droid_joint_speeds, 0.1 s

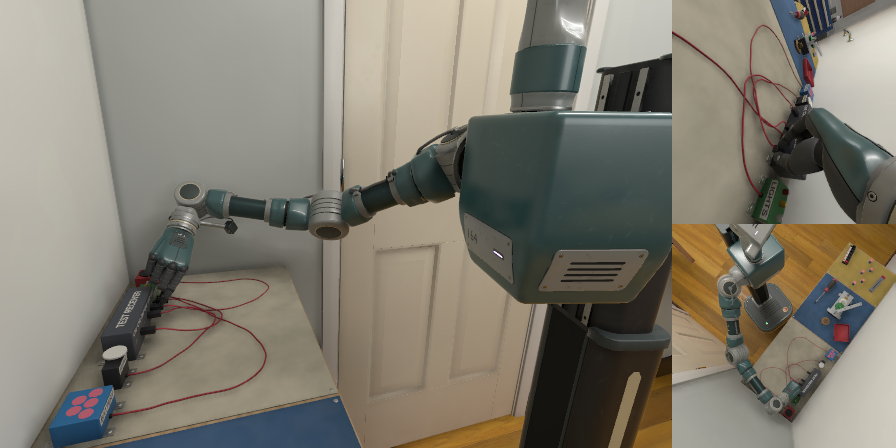R joints 55 34 -32 55 91 -88 -113, 654 -223 34, 40 19 -89, -34 94 5, 0, tips 15 37 124, 16 58 126, 7 45 63, -10 43 56, -22 41 51. Torso joints 631. Base. Camera 328 443 383, -5 -96 -28, -100 4 1

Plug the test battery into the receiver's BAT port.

[0.07, -0.06, -0.02, -0.11, -0.03, 0.00, -0.03, 1.00, 0.000, 0.000, 0.000, 0.000, 0.000, 0.000, 0.000, 0.000, 0.000, 0.000, 0.000, 0.000, 0.000, 0.000, 0.000, 0.000, 0.000, 0.000, 0.00]
